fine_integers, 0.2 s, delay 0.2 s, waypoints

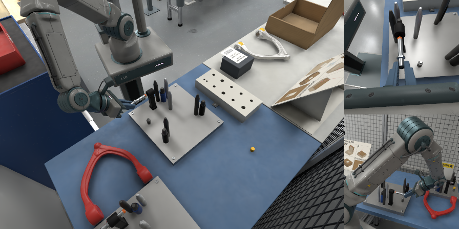R 432 -109 125, -15 69 -70, 98 22 0, 11. Camera 934 -163 711, -53 24 -81, 47 88 -4
43219,-10929,12453,-15298,-19132,-6431,1068

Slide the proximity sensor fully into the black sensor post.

43160,-10404,12393,-15302,-19142,-6486,0
